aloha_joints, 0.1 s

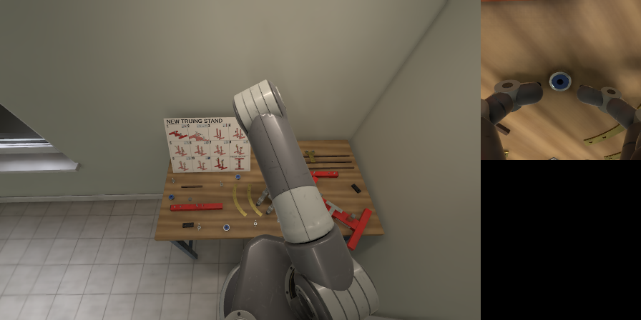R joints -38 62 -29 118 75 29 145, 479 79 31, 0 0 -100, -86 51 0, 38, tips 0 -33 158, 30 123 159, 0 29 160, -30 123 159. Torso joints 974. Base. Camera 9 172 980, 54 12 -83, 22 -98 0
[-0.659, 1.080, -0.498, 2.054, 1.308, 0.509, 2.533, 0.25, 0.000, -0.033, 0.158, 0.030, 0.123, 0.159, 0.000, 0.029, 0.160, -0.030, 0.123, 0.159, 0.974, 0.000, 0.000, 0.000]

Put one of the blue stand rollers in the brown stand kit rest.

[-0.638, 1.108, -0.470, 2.039, 1.373, 0.483, 2.479, 0.18, 0.000, -0.028, 0.158, 0.030, 0.124, 0.158, 0.000, 0.024, 0.160, -0.030, 0.124, 0.158, 0.974, 0.000, 0.000, 0.000]
